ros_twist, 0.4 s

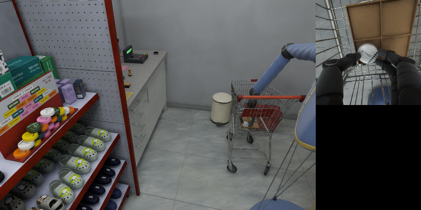R 532 -701 488, 8 -11 -99, -95 -30 -5, 42, tips 0 -32 177, 15 35 178, -15 31 179. Base. Camera 234 1163 1803, 50 -69 -53, -83 -56 -5

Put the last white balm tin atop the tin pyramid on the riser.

twist: {linear: {x: -0.001, y: 0.002, z: 0.011}, angular: {x: 0.00, y: 0.00, z: 0.00}}
gripper: {position: 0.027}
thumb: {thumb_x: 0.000, thumb_y: 0.026, thumb_z: -0.008}
index: {index_x: 0.000, index_y: -0.020, index_z: -0.004}
middle: {middle_x: 0.000, middle_y: -0.020, middle_z: -0.005}
cmd_vel: {linear: {x: 0.000, y: 0.000}, angular: {z: 0.000}}
